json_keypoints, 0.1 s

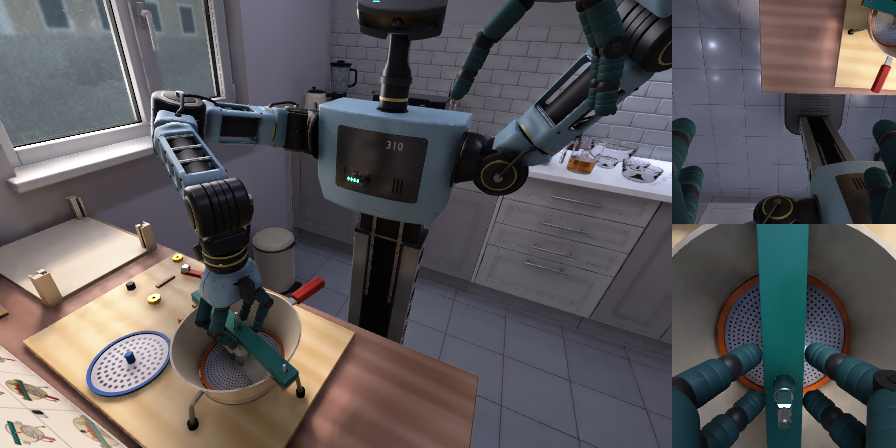R 490 -85 1008, 0 0 -100, -97 25 0, 27, tips 19 -22 130, 19 21 131, -19 21 131, -19 -21 131. L 344 226 1382, 0 0 -100, 0 -100 0, 112, tips 19 66 131, 19 -66 131, -19 -66 131, -19 66 131. Base. Camera 751 203 1422, -78 -36 -51, -44 90 4
{"right": {"points": [490.2, -84.8, 1128.1, 512.9, -90.8, 1008.1, 467.6, -79.0, 1008.1], "thumb": [18.6, -21.6, 130.3], "index": [18.6, 21.4, 130.6], "middle": [-18.6, 21.2, 130.9], "ring": [-18.6, -21.4, 130.7]}, "left": {"points": [344.2, 226.4, 1502.0, 344.0, 160.5, 1382.0, 344.0, 292.2, 1381.9], "thumb": [18.6, 66.1, 131.0], "index": [18.6, -66.1, 131.0], "middle": [-18.6, -66.1, 131.0], "ring": [-18.6, 66.1, 131.0]}, "base": [0.0, 0.0, 0.000]}

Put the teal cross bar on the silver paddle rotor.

{"right": {"points": [489.8, -86.8, 1148.5, 516.3, -93.6, 1028.5, 463.0, -80.2, 1028.5], "thumb": [18.6, -26.2, 130.4], "index": [18.6, 25.4, 130.6], "middle": [-18.6, 26.1, 130.9], "ring": [-18.6, -25.4, 130.8]}, "left": {"points": [344.3, 226.3, 1502.0, 344.1, 160.4, 1382.0, 344.1, 292.1, 1382.0]}, "base": [-0.3, -0.1, 0.000]}
